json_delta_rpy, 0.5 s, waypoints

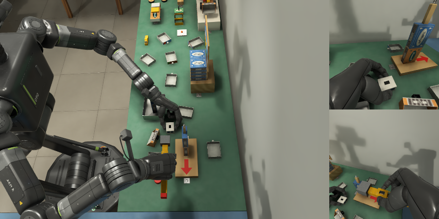R 557 -273 265, 0 59 -81, 100 1 0, 8, tips 16 30 124, 15 61 125, 6 45 62, -10 43 56, -22 42 51. L 551 -6 22, 1 -66 -76, -100 -2 0, 31, tips 15 -22 125, 24 -68 125, 6 -67 126, -10 -40 65, -21 -39 59. Base. Camera 650 -723 1143, -9 58 -81, 100 3 -9

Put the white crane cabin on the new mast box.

{"right": {"position": {"x": 0.1, "y": 0.2, "z": 0.0}, "grip": 0.00, "thumb": {"thumb_x": 0.5, "thumb_y": 14.0, "thumb_z": -4.0}, "index": {"index_x": 2.3, "index_y": -14.2, "index_z": -4.7}, "middle": {"middle_x": 0.0, "middle_y": 0.1, "middle_z": 0.0}, "ring": {"ring_x": -0.1, "ring_y": 0.2, "ring_z": -0.1}, "little": {"little_x": 0.4, "little_y": 0.0, "little_z": -0.1}}, "left": {"position": {"x": 2.3, "y": -2.4, "z": 59.2}, "grip": 0.15, "thumb": {"thumb_x": 0.1, "thumb_y": -13.5, "thumb_z": -3.0}, "index": {"index_x": -0.5, "index_y": 5.6, "index_z": -1.5}, "middle": {"middle_x": 0.1, "middle_y": 8.0, "middle_z": -2.9}, "ring": {"ring_x": 0.1, "ring_y": 0.1, "ring_z": -5.7}, "little": {"little_x": 1.0, "little_y": -0.1, "little_z": -4.9}}, "base": {"forward": 0.0, "left": 0.1, "turn_left": 0.0}}
